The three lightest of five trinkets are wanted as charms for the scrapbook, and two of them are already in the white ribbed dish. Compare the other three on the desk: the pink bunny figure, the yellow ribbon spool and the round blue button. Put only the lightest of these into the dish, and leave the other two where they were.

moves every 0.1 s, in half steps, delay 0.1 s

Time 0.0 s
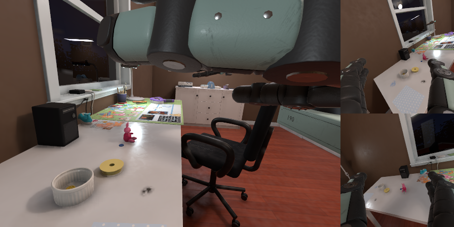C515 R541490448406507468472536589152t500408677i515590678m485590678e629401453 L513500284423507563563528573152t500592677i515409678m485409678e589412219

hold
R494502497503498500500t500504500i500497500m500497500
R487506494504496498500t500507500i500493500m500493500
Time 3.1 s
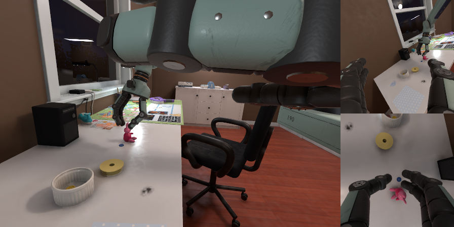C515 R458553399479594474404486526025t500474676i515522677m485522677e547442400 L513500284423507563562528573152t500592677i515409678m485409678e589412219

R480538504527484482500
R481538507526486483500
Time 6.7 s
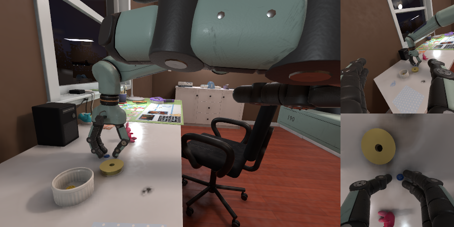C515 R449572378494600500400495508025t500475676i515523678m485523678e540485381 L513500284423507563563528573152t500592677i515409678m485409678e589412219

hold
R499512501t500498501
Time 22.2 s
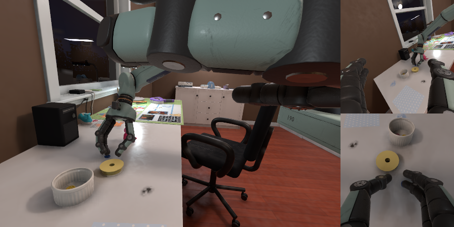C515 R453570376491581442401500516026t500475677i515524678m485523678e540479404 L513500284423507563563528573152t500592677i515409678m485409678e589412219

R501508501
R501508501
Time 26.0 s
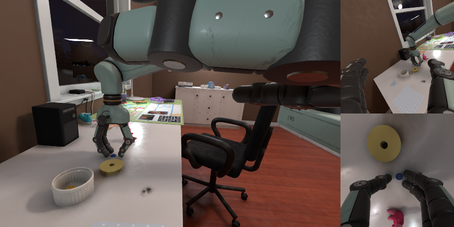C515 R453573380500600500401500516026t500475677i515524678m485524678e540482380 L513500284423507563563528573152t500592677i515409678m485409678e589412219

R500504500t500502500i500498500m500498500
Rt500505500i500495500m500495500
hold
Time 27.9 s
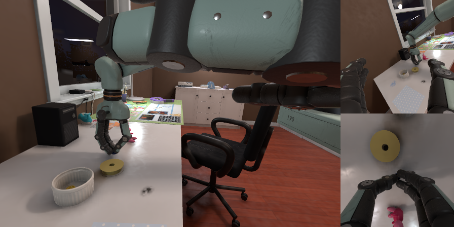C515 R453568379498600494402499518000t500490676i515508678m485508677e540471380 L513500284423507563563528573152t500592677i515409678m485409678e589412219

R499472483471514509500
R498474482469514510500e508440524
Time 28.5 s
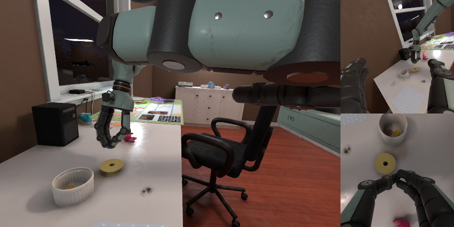C515 R452559373484592463406497534000t500490676i515508677m485508677e542454390 L513500284423507563563528573152t500592677i515409678m485409678e589412219

R498474485469514510500
R499476486472512510500
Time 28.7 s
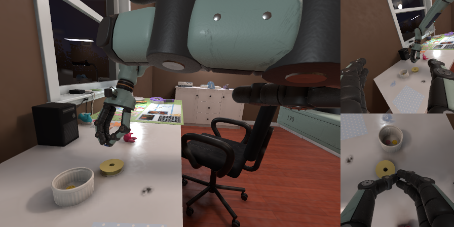C515 R452556371478586454408498540000t500490676i515508677m485508677e543451394 L513500284423507563563528573152t500592677i515409678m485409678e589412219

R499482489478510507500
R501490493486506504500
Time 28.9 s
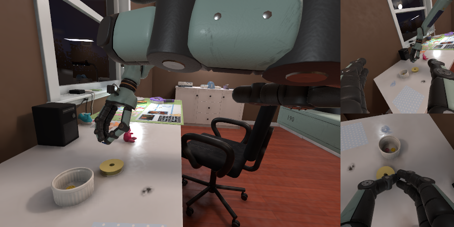C515 R452554369473581447410499544000t500490676i515508677m485508677e544449399 L513500284423507563563528573152t500592677i515409678m485409678e589412219

R500496497493502502500
hold
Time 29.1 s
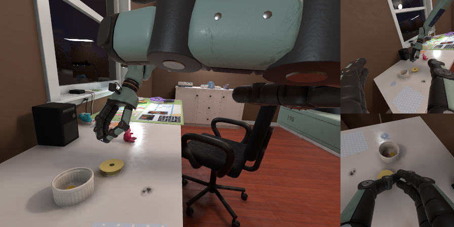C515 R452553368471578444411500545000t500490676i515508677m485508677e544448400 L513500284423507563563528573152t500592677i515409678m485409678e589412219

hold
hold
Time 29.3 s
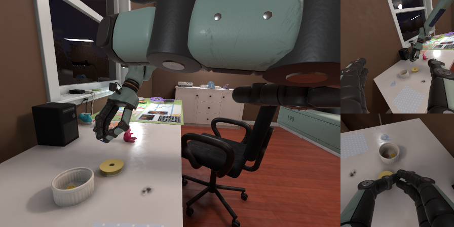C515 R451553368471578444411500545000t500490676i515508677m485508677e544448400 L513500284423507563563528573152t500592677i515409678m485409678e589412219

R501500493501504499500
R499500483501510499500
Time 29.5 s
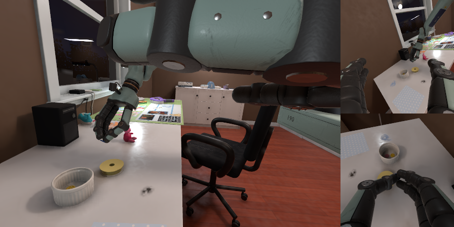C515 R451553368471578444411500546000t500490676i515508677m485508677e545448400 L513500284423507563563528573152t500592677i515409678m485409678e589412219

R497500465503516497500
R496502451505524494500
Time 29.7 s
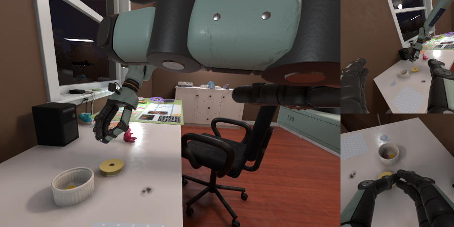C515 R451553366469578446413500550000t500490676i515508677m485508677e545447397 L513500284423507563563528573152t500592677i515409678m485409678e589412219

R495502437508530494500
R495504428510534492500
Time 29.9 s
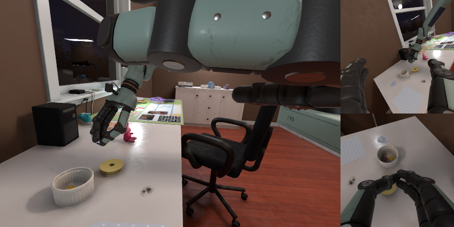C515 R450553358466581452420502560000t500490676i515508677m485508677e546444389 L513500284423507563563528573152t500592677i515409678m485409678e589412219

R492506425510536492500
R492510425511538491500
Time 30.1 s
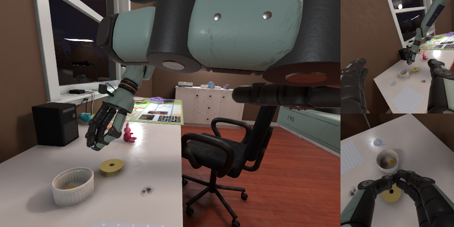C515 R450554352463583458426502568000t500490676i515508677m485508677e547443379 L513500284423507563563528573152t500592677i515409678m485409678e589412219

R492514428510536492500
R492516431510534492500
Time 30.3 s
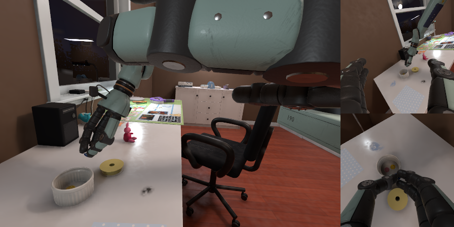C515 R449555345461585466436502577000t500490676i515508677m485508677e549445366 L513500284423507563563528573152t500592677i515409678m485409678e589412219

R490520442508528494500
R492522452507520495500
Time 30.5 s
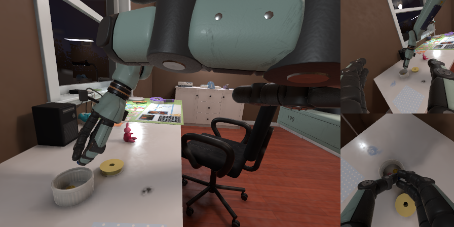C515 R448557338460588473446501584000t500490676i515508677m485508677e550449356 L513500284423507563563528573152t500592677i515409678m485409678e589412219

R490528469507510495500
R489530479504504496500
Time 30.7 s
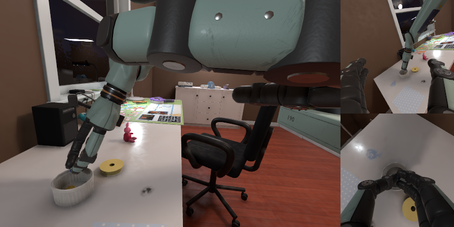C515 R447560334460589477451500587000t500490676i515508677m485508677e551454351 L513500284423507563563528573152t500592677i515409678m485409678e589412219

R489528488503502497500
R491522492503500497500
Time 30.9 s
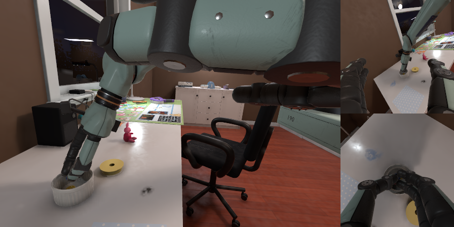C515 R445563332462590479452500588000t500490676i515508677m485508677e550459349 L513500284423507563563528573152t500592677i515409678m485409678e589412219

R495516493
R497510497
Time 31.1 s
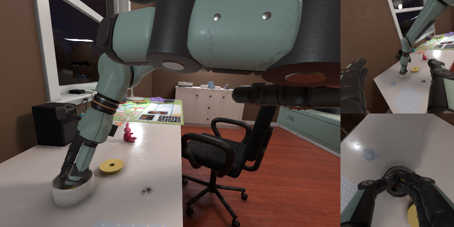C515 R445565331463591480452500588000t500490676i515508677m485508677e550462349 L513500284423507563563528573152t500592677i515409678m485409678e589412219

hold
R500500500
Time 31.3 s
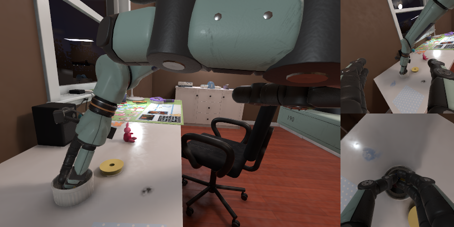C515 R444566331463591480452500588000t500490676i515508677m485508677e550463349 L513500284423507563563528573152t500592677i515409678m485409678e589412219

hold
hold
Rt500506497i500496498m500496498
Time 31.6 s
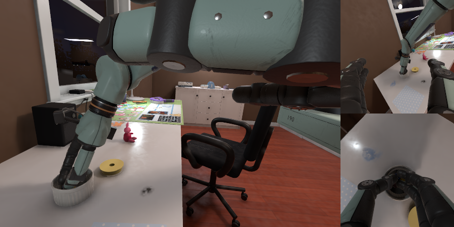C515 R444566331463590480452500588000t500490676i515508677m485508677e550463349 L513500284423507563563528573152t500592677i515409678m485409678e589412219

Rt500502499i500499499m500499499
Rt500498500i500503500m500503500
Rt500496501i500504501m500505501
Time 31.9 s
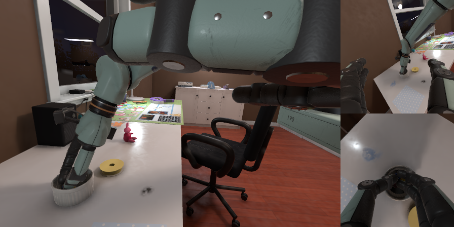C515 R444566331462590480452500588000t500490676i515508677m485508677e550463349 L513500284423507563563528573152t500592677i515409678m485409678e589412219

Rt500495501i500505501m500505501
Rt500497501i500503501m500503501
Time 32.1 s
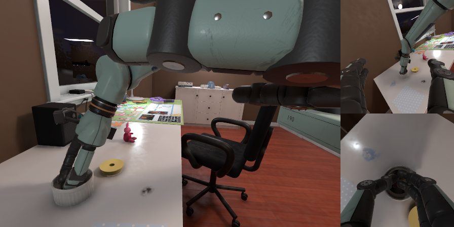C515 R444566331463590480452500588003t500486676i515512678m485512678e550463349 L513500284423507563563528573152t500592677i515409678m485409678e589412219

R500498500
R501494501
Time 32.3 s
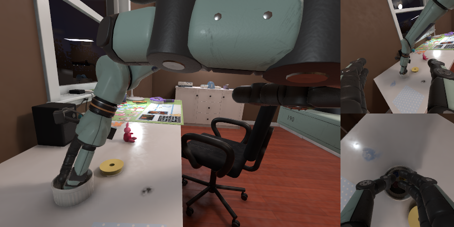C515 R444566331463590480452500588004t500486677i515513678m485513678e550463349 L513500284423507563563528573152t500592677i515409678m485409678e589412219

R507484504499500501500
R512476505e511468494
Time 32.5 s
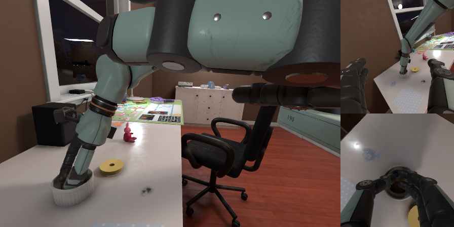C515 R445565331462590479452500588005t500486677i515513678m485513678e550460349 L513500284423507563563528573152t500592677i515409678m485409678e589412219

R516466509496500504500
R522460512495500509500
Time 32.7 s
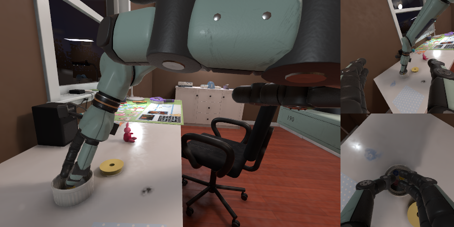C515 R446561332461589478452500588005t500486677i515513678m485513678e551456349 L513500284423507563563528573152t500592677i515409678m485409678e589412219

R528456517494500513500
R534454519492500515500
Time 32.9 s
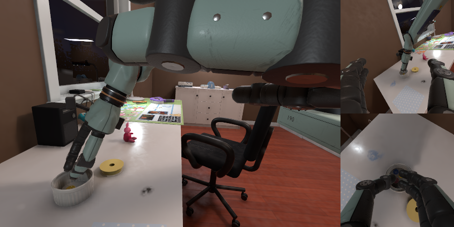C515 R449556333456587476452500588005t500486677i515513678m485513678e553446352 L513500284423507563563528573152t500592677i515409678m485409678e589412219

R532460518491500513500
R523472513493500510500
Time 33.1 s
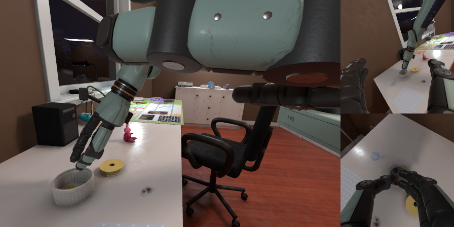C515 R453552335451583474452500588005t500486677i515513678m485513678e554437359 L513500284423507564563528573152t500592677i515409678m485409678e589412219

R513486506
hold
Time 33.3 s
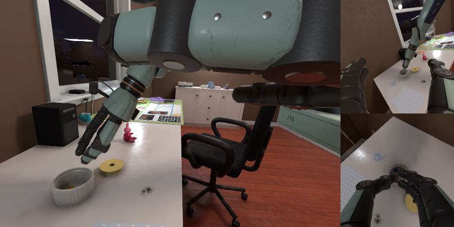C515 R454550336449582473452500588005t500486677i515513678m485513678e555433363 L513500285423507563563528573152t500592677i515409678m485409678e589412219

R501498499
hold
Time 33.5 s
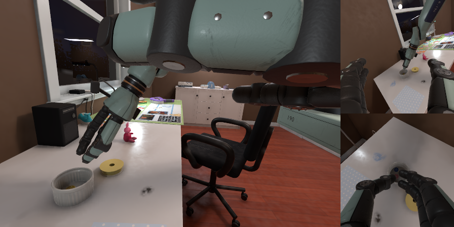C515 R454550336450582473452500588005t500486677i515513678m485513678e555433363 L513500284423507563563528573152t500592677i515409678m485409678e589412219

hold
hold
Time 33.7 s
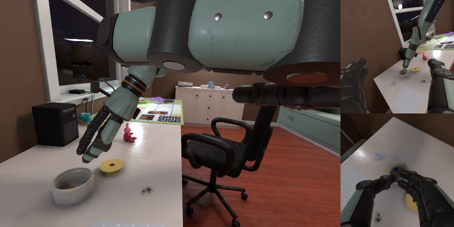C515 R454550336450582473452500588005t500486677i515513678m485513678e555433363 L513500284423507563563528573152t500592677i515409678m485409678e589412219

R506496503497500503500t500499500i500501500m500501500
R512490508497500506500t500495500i500505500m500505500
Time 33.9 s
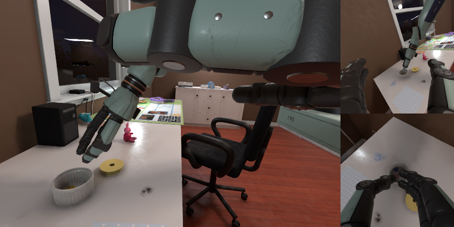C515 R455550336449581472452500588005t500485677i515513678m485513678e555432365 L513500284423507563563528573152t500592677i515409678m485409678e589412219

R513488512t500492500i500508500m500508500e501478538
R513490506497500503500t500490500i500511500m500511500e502484528
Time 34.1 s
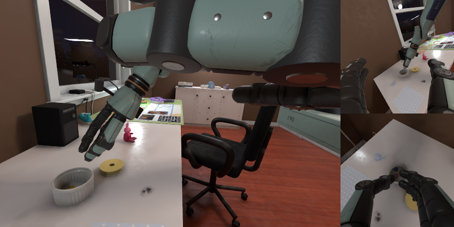C515 R456548338448580472452500588013t500481677i515517678m485517678e555430370 L513500285423507563563528573152t500592677i515409678m485409678e589412219

R511492502497500503500t500489500i500512500m500511500e500488535
R510496507497500503500t500489500i500512500m500512500
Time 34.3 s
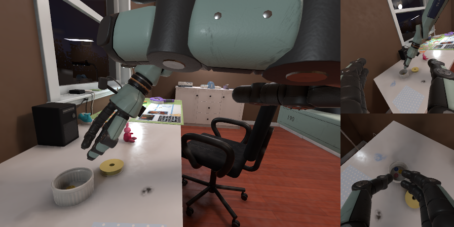C515 R457547337447580471452500588026t500475677i515523678m485523678e555429373 L513500284423507563563528573152t500592677i515409678m485409678e589412219

R509492508497500503500t500488500i500512500m500512500
R513494506t500488500i500512500m500512500
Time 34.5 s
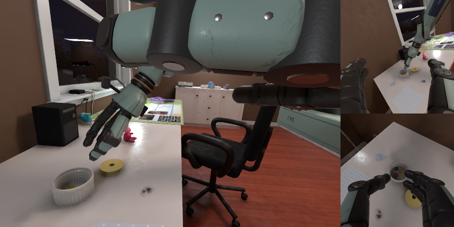C515 R458547339446579471453500588040t500468677i515531678m485531678e554428380 L513500284423507563563528573152t500592677i515409678m485409678e589412219

R514498502t500490500i500510500m500510500e488510591
R514496505497500503500e485522613
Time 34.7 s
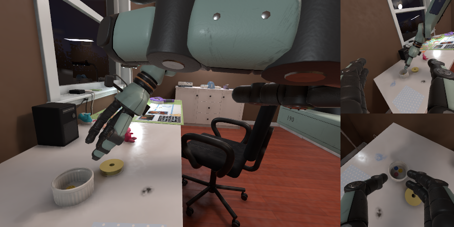C515 R460546338445578471452500588054t500461677i515538678m485537678e553429388 L513500284423507563563528573152t500592677i515409678m485409678e589412219

R512482514496500504500e492522617
R518472516495498509500e502518609
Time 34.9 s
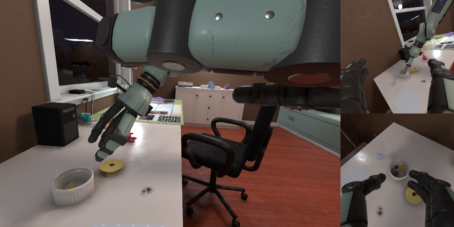C515 R461545340444577470453500588059t500458677i515540678m485540678e552431400 L513500285423507563563528573152t500592677i515409678m485409678e589412219

R528470514493498510500e510514600
R529470515492500512500e513514590
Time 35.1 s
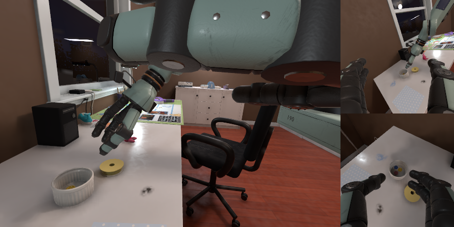C515 R464541341441574468452499588060t500458677i515540678m485540678e553432411 L513500284423507563563528573152t500592677i515409678m485409678e589412219

R534470519492500512500
R542464525492500515500
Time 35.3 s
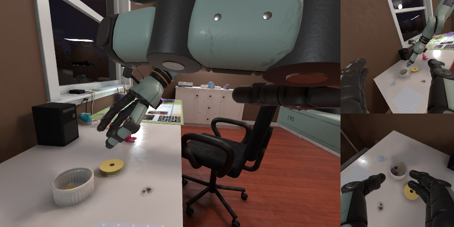C515 R467538343438571467453500588060t500458677i515540678m485540678e555433420 L513500284423507563563528573152t500592677i515409678m485409678e589412219

R550456526490500518500e534504587
R550456526490498518500e535502577
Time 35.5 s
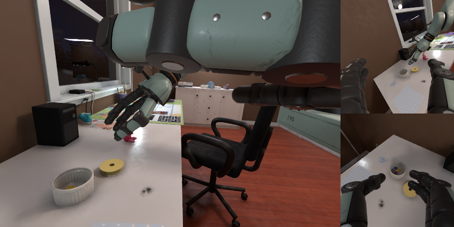C515 R472533346433566465453499588060t500458677i515540678m485540678e559434429 L513500284423507564563528573152t500592677i515409678m485409678e589412219

R544464523489498515500
R532474518492500512500
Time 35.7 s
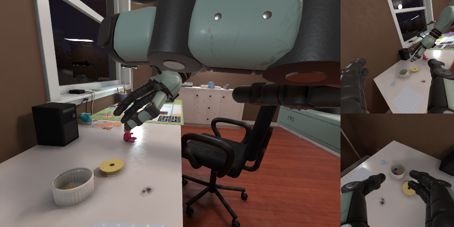C515 R477528349430560462452499588060t500458677i515540678m485540678e562434436 L513500284423507564563528573152t500592677i515409678m485409678e589412219

R522486512495500506500
R510494504
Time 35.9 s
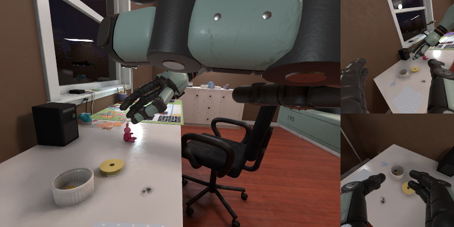C515 R479526350428558461453500588060t500458677i515540678m485540678e564435440 L513500284423507563563528573152t500592677i515409678m485409678e589412219

hold
hold
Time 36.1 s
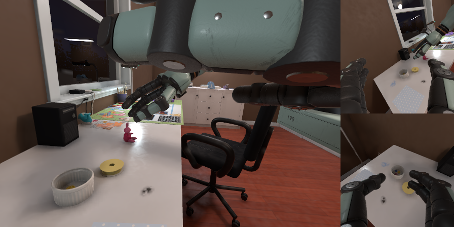C515 R480526350428558461452500588060t500458677i515540678m485540678e565435441 L513500284423507563563528573152t500592677i515409678m485409678e589412219

hold
hold
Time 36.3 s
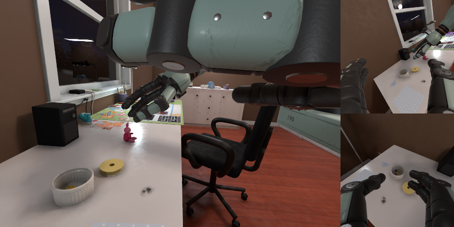C515 R480526350428558461452500588060t500458677i515540678m485540678e565435441 L513500284423507563563528573152t500592677i515409678m485409678e589412219

hold
hold
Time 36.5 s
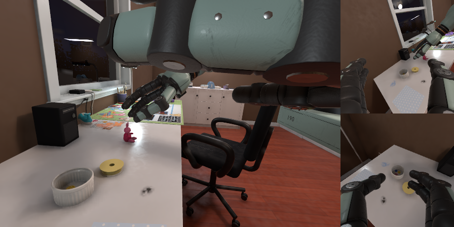C515 R480526350428558461452500588060t500458677i515540678m485540678e565435441 L513500284423507563563528573152t500592677i515409678m485409678e589412219

hold
hold
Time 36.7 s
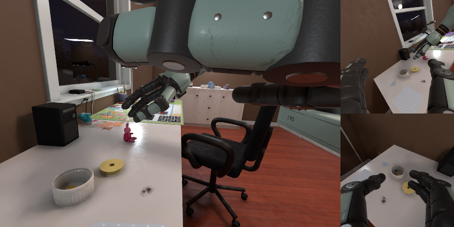C515 R480526350428558461452500588060t500458677i515540678m485540678e565435441 L513500284423507563563528573152t500592677i515409678m485409678e589412219

hold
hold
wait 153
done
